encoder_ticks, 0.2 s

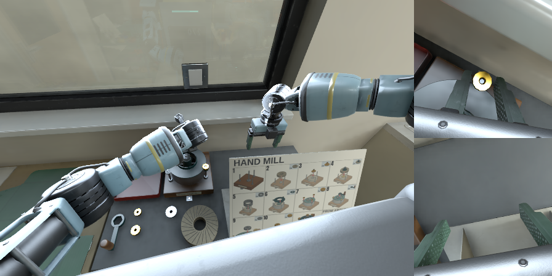R joints 112 48 -122 93 -82 68 -132, 486 -321 961, -2 -1 -100, -12 -99 1, 97. L joints 73 -2 -77 65 24 -80 77, 594 -34 922, 59 10 -80, 17 -98 1, 32. Torso joints 507. Base. Head -12 45. Camera 107 -19 1435, 69 -15 -71, -21 -98 0
3323,2593,666,3101,1112,2826,541,97,2876,2024,1173,2786,2320,1136,2923,32,507,0,0,2048,1911,2559

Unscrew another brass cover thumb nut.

3326,2595,666,3103,1112,2827,541,97,2883,2128,1156,2888,2415,1284,2695,32,506,0,0,2048,1912,2560
